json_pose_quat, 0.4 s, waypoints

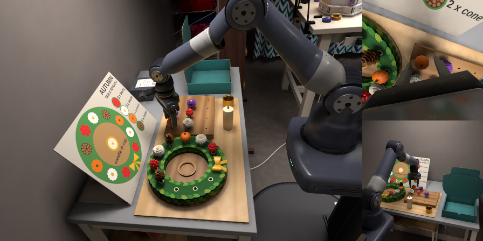R 608 -81 83, 0 0 -100, 61 -79 0, 58. Base. Camera 368 629 695, 21 -74 -64, -98 -17 -12
{"arm": {"position": [0.608, -0.081, 0.083], "rotation": [0.001, 0.946, 0.325, -0.002], "gripper": 0.058}, "base": [0.000, 0.000, 0.000]}

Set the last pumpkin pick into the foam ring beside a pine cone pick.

{"arm": {"position": [0.608, -0.081, 0.065], "rotation": [0.002, 0.947, 0.323, -0.002], "gripper": 0.049}, "base": [0.001, -0.001, 0.000]}
